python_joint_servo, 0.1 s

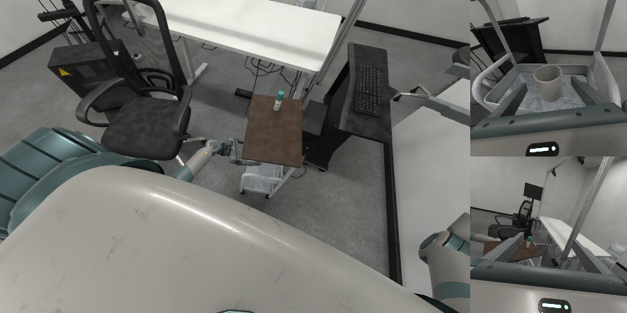R joints 34 32 11 92 106 -87 125, 651 -298 913, 33 94 -10, 94 -32 13, 128. L joints -2 13 -8 84 -100 52 -83, 537 103 400, 48 -78 -41, -85 -52 0, 116. Torso joints 499. Camera 110 26 1204, 40 20 -89, 43 -90 0
right.servo_j([0.602, 0.567, 0.192, 1.610, 1.851, -1.521, 2.177])
right.gripper.move(0.128)
left.servo_j([-0.033, 0.231, -0.140, 1.460, -1.741, 0.899, -1.456])
left.gripper.move(0.116)
torso.move(0.499)

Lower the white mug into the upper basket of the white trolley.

left.servo_j([-0.134, 0.297, -0.082, 1.590, -1.701, 0.897, -1.414])
